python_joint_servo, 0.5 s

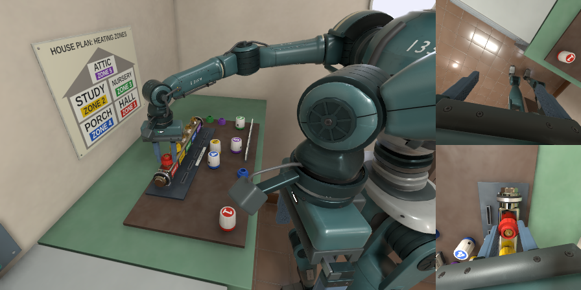R joints 82 16 -93 50 -92 81 126, 606 -143 103, 0 0 -100, 100 -2 0, 36. L joints -32 130 28 123 -67 64 -132, 370 270 236, 0 0 -100, 0 -100 0, 110. Torso joints 490. Base. Camera 488 437 520, -6 -84 -54, -100 7 0
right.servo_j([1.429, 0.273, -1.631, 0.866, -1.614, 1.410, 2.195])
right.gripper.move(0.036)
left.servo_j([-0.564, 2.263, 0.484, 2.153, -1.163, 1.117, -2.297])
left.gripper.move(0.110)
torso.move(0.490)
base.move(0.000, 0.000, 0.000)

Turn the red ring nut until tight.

right.servo_j([1.429, 0.273, -1.630, 0.866, -1.614, 1.410, 2.204])
right.gripper.move(0.049)
